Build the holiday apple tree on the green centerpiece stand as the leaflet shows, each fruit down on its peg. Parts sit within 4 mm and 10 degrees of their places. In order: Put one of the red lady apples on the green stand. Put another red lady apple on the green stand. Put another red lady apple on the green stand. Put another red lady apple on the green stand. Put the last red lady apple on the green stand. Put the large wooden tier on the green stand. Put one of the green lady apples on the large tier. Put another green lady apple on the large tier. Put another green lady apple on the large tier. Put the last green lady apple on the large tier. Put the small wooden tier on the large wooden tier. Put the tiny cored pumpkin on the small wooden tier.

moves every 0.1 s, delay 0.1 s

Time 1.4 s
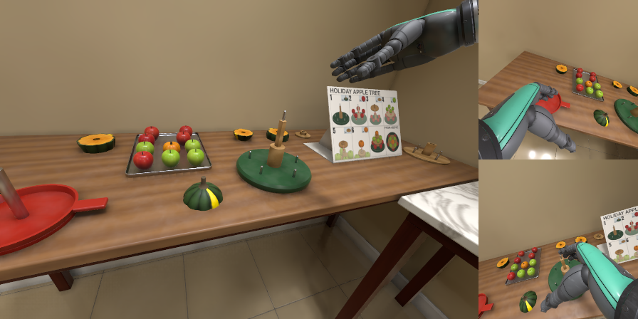C528 R551499346423563507508498600096t515488623i521606624m504606625r487607622l472604602e612543282 L423514277558565549570490430096t515512623i521394624m504394625r487393622l472396602e383531174 E480513

hold
R500496499e502496497 L500497499e501497499
R501489498e505487493 L501490498e502489496
R502481496501500500500e505478490 L501481497501500500500e501483497
R502474496e504473490 L501475497e500479500
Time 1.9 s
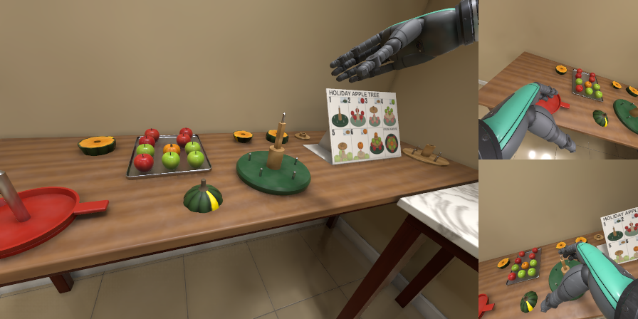C527 R551498346423563507508498600096t515488623i521606624m504606625r487607622l472604602e612543282 L422514278558565549570490430096t515512623i521394624m504394625r487393622l472396602e383532174 E480513

R500470498e502469492 L501470498e498479506
R500474500e501471493 L500475500e498481507
R500479501e502475493 L500479501e499482504
R500482502e502478494 L500481501e500484503
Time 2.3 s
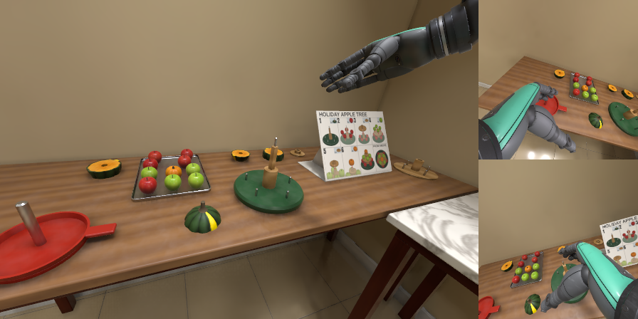C524 R549500352422563507507497600096t515488623i521606624m504606625r487607622l472604602e610544286 L420515283558564550571490430096t515512623i521394624m504394625r487393622l472396602e380537182 E480513

R500483501e501481495 L500483500e499487504
R500485500e501484495 L500485500e500488502
R499485500e500483496 L500485501e500488503
R499483501e500481495 L500483501e500487504
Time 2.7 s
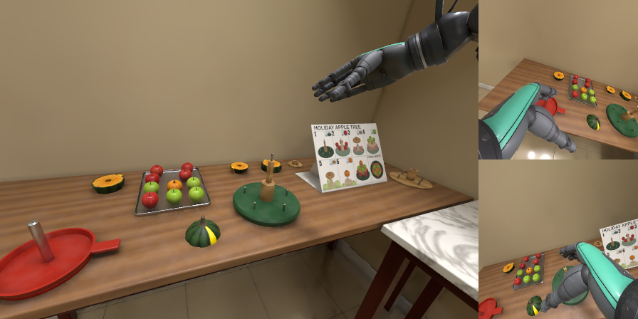C522 R547502356422563507507497600096t515488623i521606624m504606625r487607622l472604602e609544288 L419517287558565550571490430096t515512623i521394624m504394625r487393622l472396602e379540187 E480513

R500481502e501477495 L500481501e500485505
R500484501e501479495 L499484501e501486504
R500489501e503482493 L499489501e502484497
R499495502499500500500e504487493 L499495502499500500500e502488495
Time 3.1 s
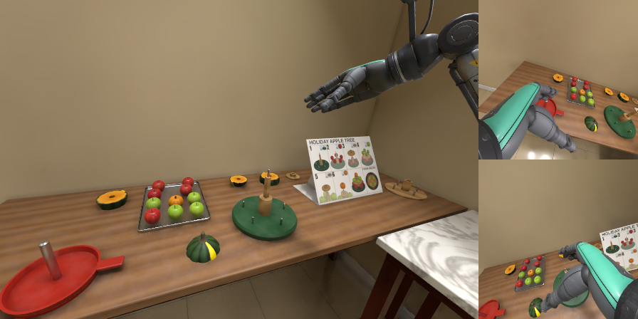C520 R545505362422563507507497600096t515488623i521606624m504606625r487607622l472604602e608546291 L417521292558565550571490430096t515512623i521394624m504394625r487393622l472396602e377545193 E480513

R499500502 L500499501
hold
hold
hold
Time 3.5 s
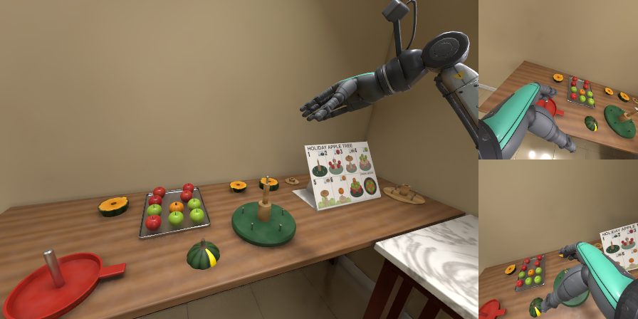C519 R544509364423563506507498600096t515488623i521606624m504606625r487607622l472604602e608546291 L416524294558565549571489430096t515512623i521394624m504394625r487393622l472396602e377545193 E480513

hold
B502498500
B506493501
R501500501 B512487502
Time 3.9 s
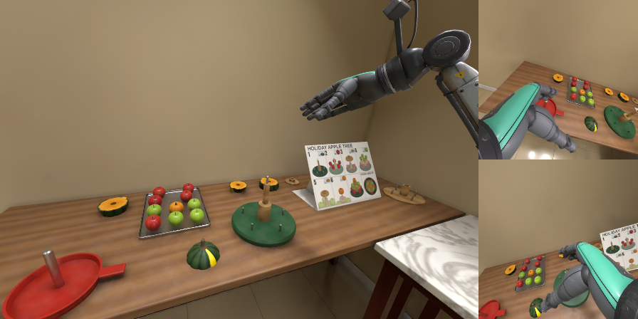C519 R544508364423563506507498600096t515488623i521606624m504606625r487607622l472604602e608546291 L416523294558565549571490430096t515512623i521394624m504394625r487393622l472396602e377545194 E480513

B518481502
B523475502
B527469503
B532465504
